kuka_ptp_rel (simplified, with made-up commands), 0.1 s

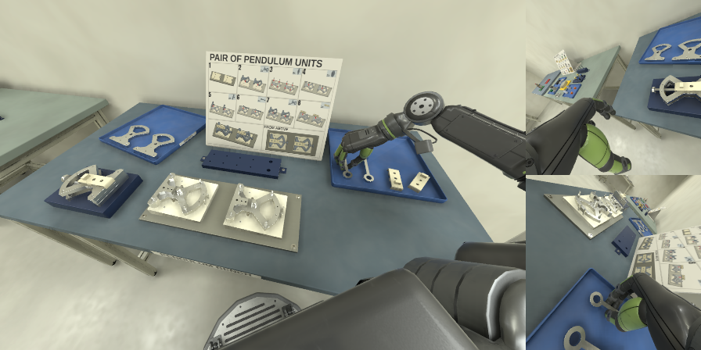R joints 116 93 -111 104 116 -68 -56, 385 -408 20, 7 -4 -100, 48 88 0, 4, tips 15 38 124, 23 56 126, 6 56 125, -9 40 59, -21 39 54. L joints 109 86 -75 103 80 -91 30, 419 480 182, 1 0 -100, -96 -26 -1, 80, tips 15 1 124, 24 -95 125, 7 -94 125, -10 -40 66, -22 -39 60. Torso joints 290. Base. Camera 95 -26 408, 64 -22 -73, -33 -94 0

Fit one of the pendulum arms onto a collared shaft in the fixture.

R: PTP_REL {A1 0.33, A2 -0.10, A3 0.74, A4 -0.09, A5 0.11, A6 -0.92, A7 0.50}
R: GRIP(0.0)
R: SET_ring({ring_x 0.1, ring_y 1.0, ring_z -1.2})
